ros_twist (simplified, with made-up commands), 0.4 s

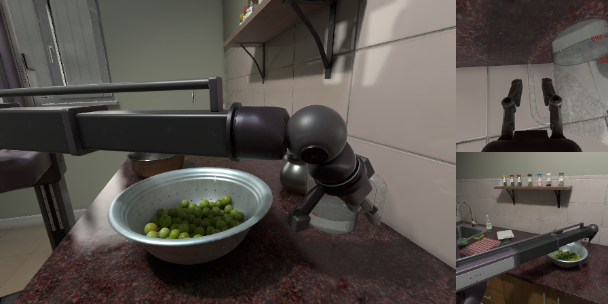R 721 819 86, -3 66 -75, -99 6 8, 26. Camera 931 472 293, -87 41 -27, 44 90 -4

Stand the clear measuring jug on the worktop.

twist: {linear: {x: 0.000, y: 0.001, z: 0.041}, angular: {x: 0.00, y: 0.00, z: 0.00}}
gripper: {position: 0.026}
